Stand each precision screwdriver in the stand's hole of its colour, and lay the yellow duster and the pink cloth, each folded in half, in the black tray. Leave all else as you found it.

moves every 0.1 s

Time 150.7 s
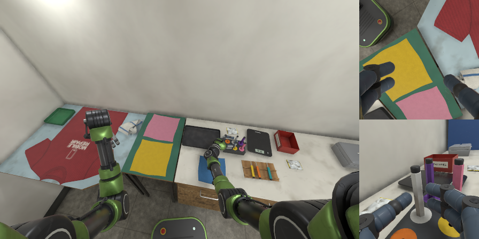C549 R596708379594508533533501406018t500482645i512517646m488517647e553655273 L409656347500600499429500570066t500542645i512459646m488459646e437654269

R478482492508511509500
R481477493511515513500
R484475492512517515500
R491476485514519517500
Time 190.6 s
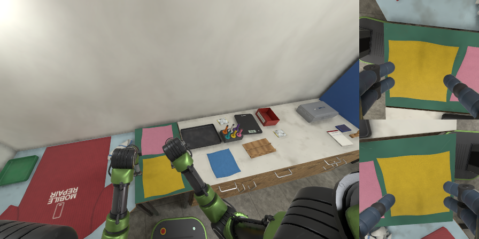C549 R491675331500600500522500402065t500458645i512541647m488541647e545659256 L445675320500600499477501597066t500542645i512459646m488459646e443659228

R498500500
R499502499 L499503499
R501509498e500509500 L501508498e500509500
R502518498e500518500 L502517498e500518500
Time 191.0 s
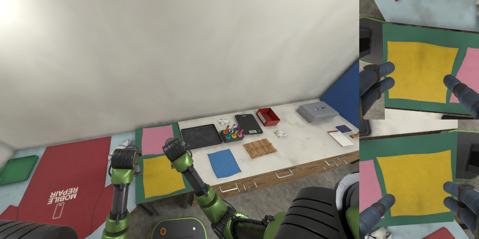C549 R492676330500600500522500402065t500458645i512541647m488541647e547658255 L446676320501600499477501597066t500542645i512459646m488459646e444658227

R502527499e501525499 L502526498e500525499
R501531499e501527499 L501531499e500526498
R500529500e501527499 L500530499e500527499
R500528499e500527500 L500529499e500527499
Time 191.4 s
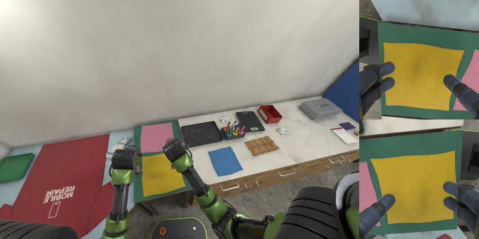C549 R492677330500600500522500402065t500458645i512541647m488541647e546659255 L445677320500600499477501597066t500542645i512459646m488459646e444659226

R500526499e500527500 L500526499e500527501
R501526499e500527500 L501525499e500527501
R501524499e499527501 L501523499e500527502
R501518499e498525503 L501518499e500526504
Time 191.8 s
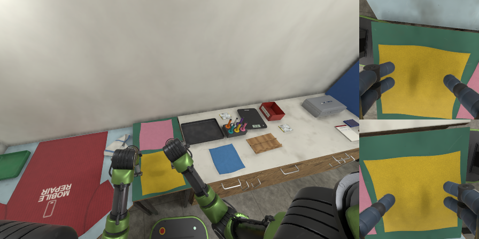C549 R492677331500600500522500402065t500458645i512541647m488541647e546658255 L446676320500600499477501597066t500542645i512459646m488459646e444658226

R500510499
hold
hold
hold
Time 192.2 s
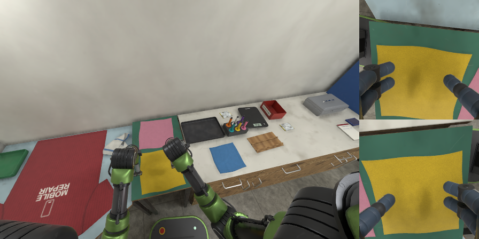C549 R492675330500600500522500402065t500458645i512541647m488541647e546659255 L446675320500600499477501597066t500542645i512459646m488459646e444659227

R502512500 L503512500
R504525501 L505525502
R506541503 L508542504
R507551503 L509552504
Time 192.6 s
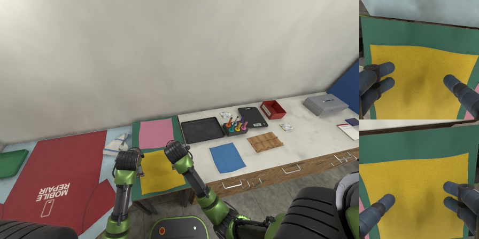C549 R493685331501600499522499402065t500458645i512541647m488541647e548659253 L447684321500600499477501597066t500542645i512459646m488459646e444659225

R505551503 L508552503
R504546501 L506547501
R502536500 L503537500
R501528499 L501529500501500500500
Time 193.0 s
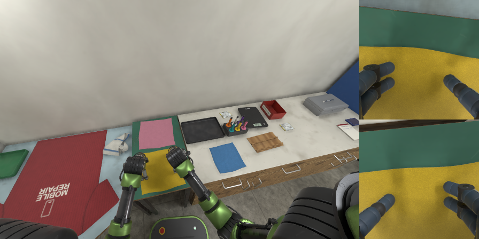C549 R494698332501600499522499402065t500458645i512541647m488541647e551660250 L449698322500600499477502597066t500542645i512459646m488459646e443658221

R501519499 L500520499
R500513499 L500513499
L501506499
hold
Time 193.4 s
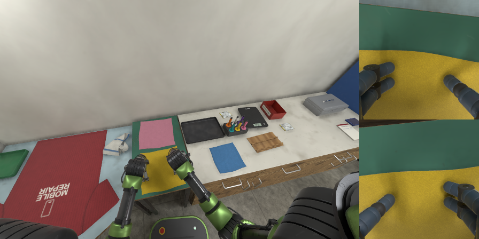C549 R494704332500600500522500402065t500458645i512541647m488541647e552660249 L449704322500600499477501597066t500542645i512459646m488459646e443658220

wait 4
Ri500501500
L501500499
hold
Rt500499500
hold
hold
R501501499
L500502499
R501502499
hold
L501502499i500499501
R500503499
Rt500508500i500492500m500492500 L501503499t500491500i500508500m500508500
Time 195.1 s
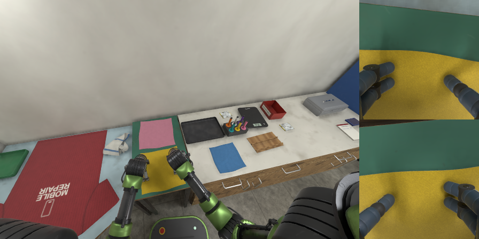C549 R494704332500600500522500402066t500458645i512541646m488541647e552660250 L449704322500600499478501597066t500542645i512459646m488459646e443658221

Rt500512500i500488500m500488500 Lt500488500i500512500m500512500
R501502499499500500500t500512500 Lt500488500m500512500
Rt500512500i500488500m500488500 L500503500t500488500i500499500m500512500
Rt500505500i500488500m500488500 L500502501500500500500t500488500i500498500m500512500
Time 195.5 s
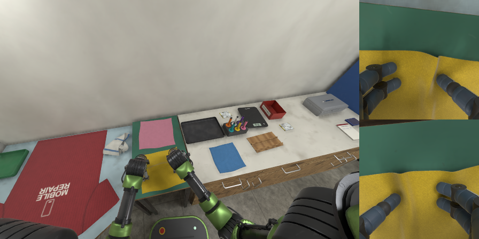C549 R494704333500600499522499403048t500466646i512531647m488531647e551660250 L449704323500600499478501597050t500532645i512462647m488468647e442658221

R501503500t500499500i500488500m500488500 Lt500488500m500512500
Rt500506499i500497499m500497499 L500503499t500497499i500504500m500504499
Rt500515497i500492498m500493498 Lt500491497i500512499m500512497
Rt500523494i500488496m500489496 Lt500485494i500519497m500517495
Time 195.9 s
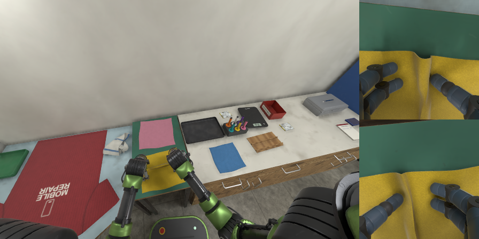C549 R494704333500600499522499403036t500470645i512523646m488522646e552660250 L449704322501600498478502597039t500524645i512463647m488471647e442658221

Rt500522493i500487496m500488496 L500502501500500500500t500483494i500518497m500518496
R500502499499500500500t500516495i500488497m500489497 Lt500487496i500518497m500513497
R500501500499500500500t500509498i500490498m500491498 L499501501500500500500t500492497i500514497m500509498
R500501500t500506500i500493499m500493499 Lt500494499i500511498m500508499
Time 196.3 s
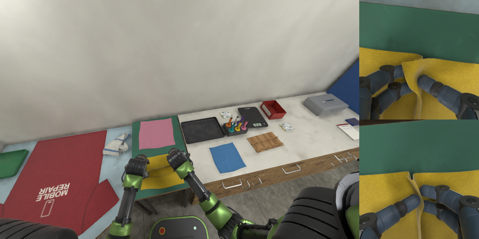C549 R494705332500600498522498403000t500493639i512509642m488509642e552660249 L449705322501600498478502597004t500506639i512480644m488490643e443658221

R501501499t500502501i500496500m500496500 L500501499t500495499i500508499
R501502499499500500500t500499502i500499501m500498501 L500502498499500500500t500497501i500503501
Rt500497502i500500501m500500501 L500503499t500500502i500499502m500503500
R500503499499500499500t500496503i500502502m500501502 L500503499t500502503i500497502m500501501
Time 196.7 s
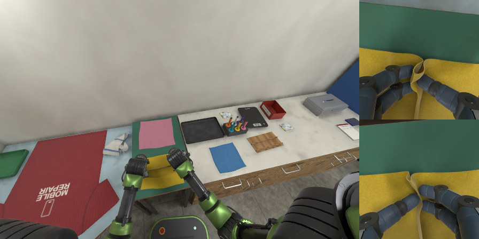C549 R494705333500600497522497403000t500492641i512508643m488508644e551660250 L449705323501600497478503597000t500506641i512487643m488491644e443658222

Rt500496503i500503502m500502502 Lt500503503i500496502m500500502
R501503499t500500501i500499501m500499501 Lt500497500i500500501m500504500
R501502499t500507497i500493498m500493498 L500502499t500490495i500506498m500509497
Rt500511495i500490496m500490496 Lt500488494i500507498m500510496
R501501500 L500501499
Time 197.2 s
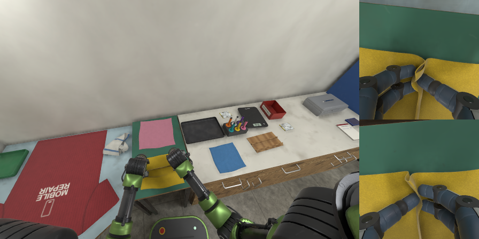C549 R494705333501600497522497403000t500492642i512507644m488507644e551660251 L449705323501600497478503597000t500505642i512488644m488492644e443658222

Rt500511495m500490496 Li500506498m500511496
R501502500 L500502499i500506498
R501501499 L500501499
R501498499 L500498499
R501495499 L500495500
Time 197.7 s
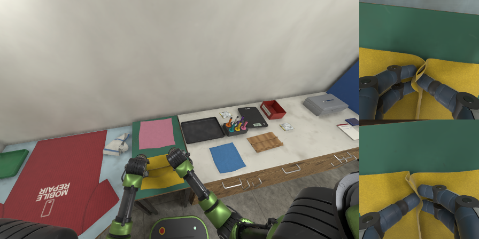C549 R494705332501600497522497403000t500493642i512506644m488507644e551660251 L449705322501600497478503597000t500505642i512489644m488492644e443658222

R501492500 L500492500i500506498
R500492499 L500491499t500489495
R500494499
hold
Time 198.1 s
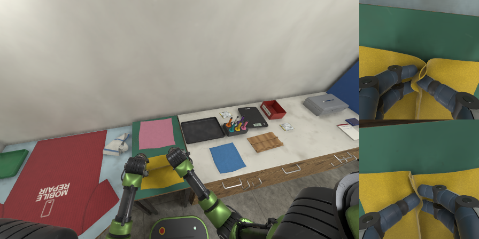C549 R494702332501600497522497403000t500493642i512506644m488506644e551660250 L449702322501600497478503597000t500505642i512489644m488492645e443658222

R501499499t500511495 Lt500488494i500506498m500512495
hold
Ri500491496
R501499499m500490496 L500499500
R501493499 L500493499
R501486499 L500486499
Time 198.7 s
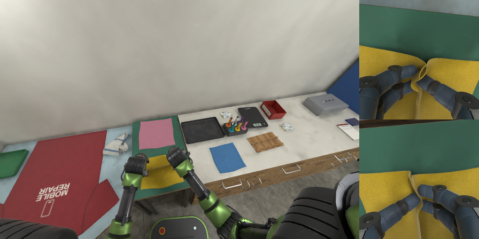C549 R494702332501600497522497403000t500493642i512507644m488506644e551660251 L449702322501600497478503597000t500504642i512489644m488492645e443658222

R500475500 L500475499
R500464500 L500464500
R501454500 L500454500
R502447501 L501447500
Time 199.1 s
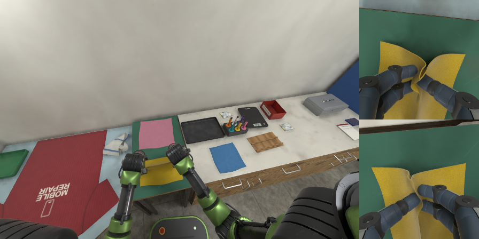C549 R494691332501600497522497403000t500493642i512507644m488506645e549659253 L449691323501600497478503597000t500504642i512489644m488492645e443659225

R506442506500502501500 L505442505
R511441513501503501500 L511441513501500500500
R521449525502505501500 L521449525502500501500
R529461536503506501500 L529461537503500501500
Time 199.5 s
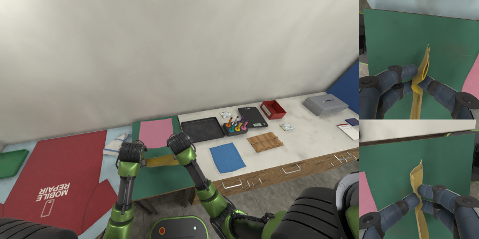C549 R497672337500600498519498402000t500493642i512507644m488506645e545658260 L452672327500600498478502597000t500504642i512489644m488492645e445660237

R537477545504507501500 L536476545504501501500
R540489550505508502500 L540488550505501501500
R542496551505509502500 L541496552506501501500
R542499552506510502500 L542499552506500501500
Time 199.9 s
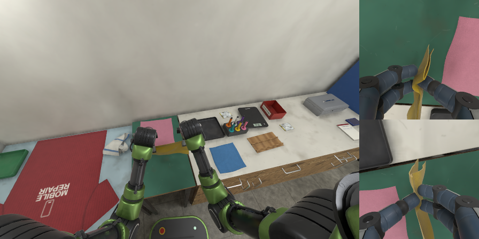C549 R509666353497600503510503401000t500493642i512507644m488506645e544656267 L465666343499600503479497598000t500504642i512489644m488492645e449658254

R542500552506511502500 L542501553507500501500
R542501552507511502500 L542501553507500501500
R542501552507512502500 L541502553507500501500
R542501552507511502500 L541502553507500501500
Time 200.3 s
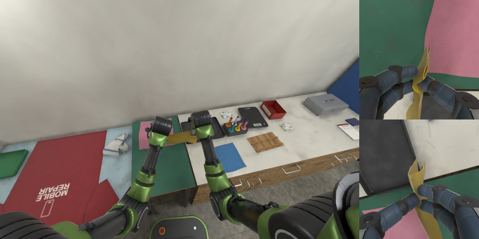C549 R523667371495599510497510400000t500493642i512507644m488506645e546654275 L478666361497599510479490597000t500504642i512490644m488492645e456654267

R542501552507511502500 L541502553507501501500
R542501552506511502500 L541501553507501501500
R542500552506510502500 L540501553507501501500i500506498
R542500552506510501500 L541502553506500501500
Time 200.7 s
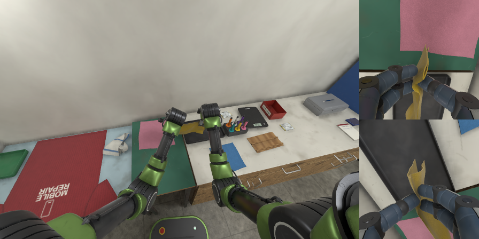C549 R537667389494598517485516402000t500493642i512507644m488507645e549651284 L492667379496598517479482596000t500504642i512490644m488492645e464647280

R541500552505508501500 L540502553506500501500m500513495
R541500552505507501500 L540502553505500501500
R540500551504506501500 L538502551
R537500547 L536501548503501500500
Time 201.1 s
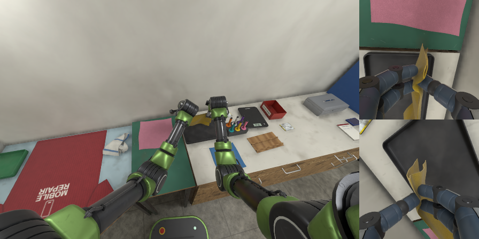C549 R551668407494597522476520405000t500493642i512507644m488507645e553645296 L506667398495597522480477595000t500505642i512490644m488492645e474635293

R531500539502503500500i500490496 L529501539i500506498
R524499530 L522501530
R513499517 L512501517
R506498507
